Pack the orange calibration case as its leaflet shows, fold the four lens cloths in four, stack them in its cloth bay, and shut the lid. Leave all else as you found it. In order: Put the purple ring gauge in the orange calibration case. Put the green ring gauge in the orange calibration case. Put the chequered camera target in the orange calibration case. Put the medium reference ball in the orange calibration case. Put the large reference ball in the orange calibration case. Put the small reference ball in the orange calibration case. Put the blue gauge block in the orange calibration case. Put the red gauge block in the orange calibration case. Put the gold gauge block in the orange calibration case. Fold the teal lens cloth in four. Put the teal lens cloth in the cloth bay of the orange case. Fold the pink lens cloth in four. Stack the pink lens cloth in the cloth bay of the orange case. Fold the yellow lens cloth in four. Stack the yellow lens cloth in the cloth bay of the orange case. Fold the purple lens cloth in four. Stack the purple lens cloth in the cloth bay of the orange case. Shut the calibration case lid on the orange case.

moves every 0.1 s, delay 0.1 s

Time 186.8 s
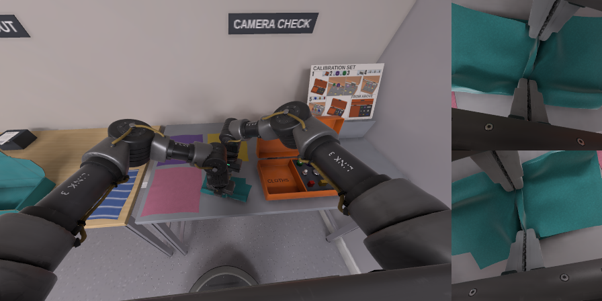C546 R502665356492597479405500531002e546563333 L496664338507597522595501469001e438569323 E495546

hold
hold
R501501500 L499501499
R501501500500500500511 L499501500500500500511
hold
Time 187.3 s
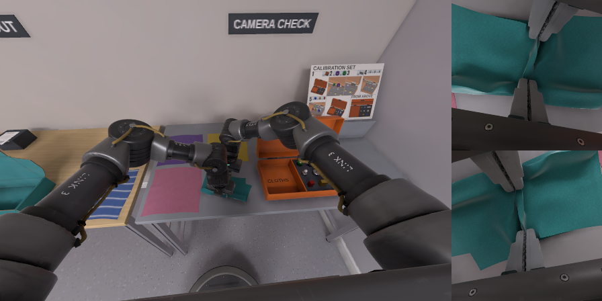C546 R502665355492597479405499531002e546563333 L496665338507597522595501469001e438569323 E495546

L500501500
R500501500
hold
L500499500
R499501500500500500505 L500499500500500500505
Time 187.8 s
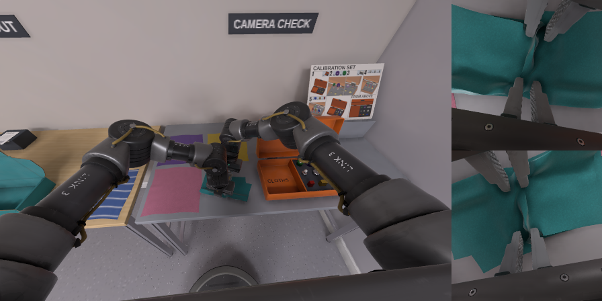C546 R502665356492597479405499532013e546563333 L496665338506597522595501469012e438570323 E495546

hold
L500501500
R500502499
R500502499500500500505 L500502500500500500505
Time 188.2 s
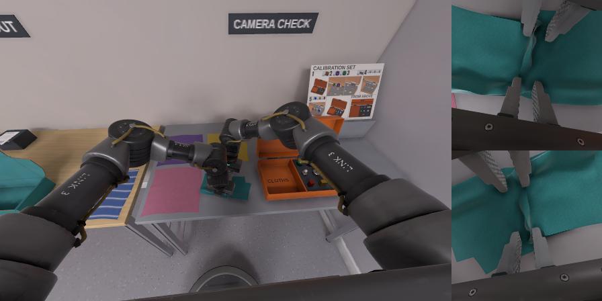C546 R502665356492597479405499532018e546563333 L496665338506597522595501469017e438570323 E495546

R500501500
L500502501
hold
R500502499500500500505 L500502500500500500506
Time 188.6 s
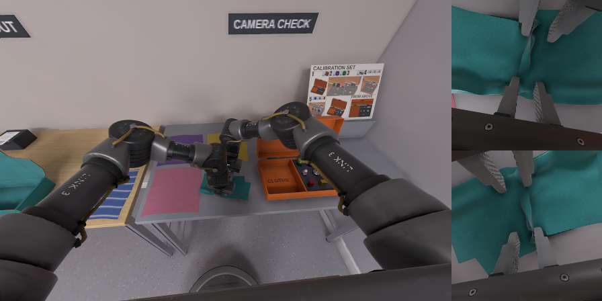C546 R502665356492597479405499532023e546563333 L496665338506597522595501469022e438570323 E495546

L500501500
hold
R499501500
R499501500499500500505 L499502501499500499505
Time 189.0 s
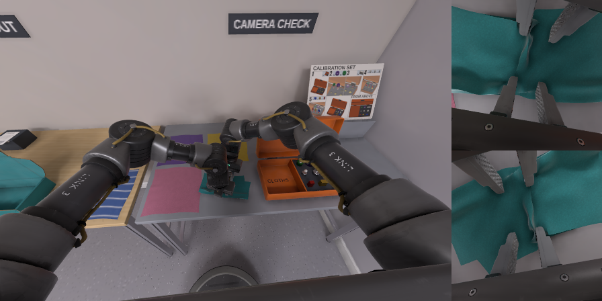C546 R502665356492598479405499532028e546563333 L496665338506597522595501469028e438570323 E495546

hold
L499501500500500500500
R500502500
L500502500
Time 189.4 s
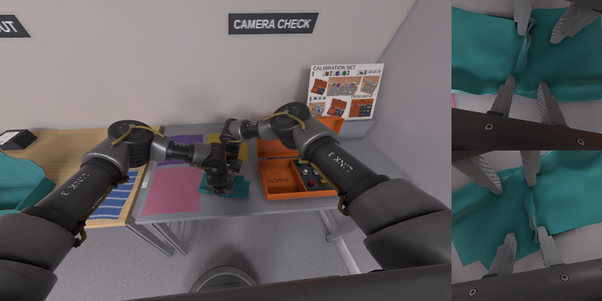C546 R502665356492597479405499532032e546563333 L496665338507597521595500469033e437570323 E495546

hold
hold
R500498500500499499500 L500498500
R500494500 L500494500499500499500
R500488500500500499500 L500488500
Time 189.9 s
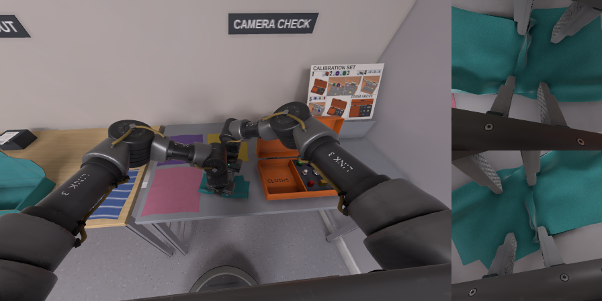C546 R502665356493597479405500531033e546563333 L496665338507597521595500469033e437570323 E495546

R500483500 L499483499
R502479500 L501478497
R506476500 L504476495
R510474501 L508474494
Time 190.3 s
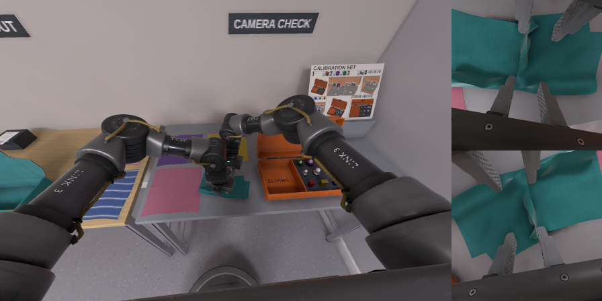C546 R503658356493597479405500531033e547559333 L496658337508598521595499469033e436566323 E495546

R514473500 L512474492
R517474499 L515474490e514479501
R519475498 L516475489
R518477498 L516477489
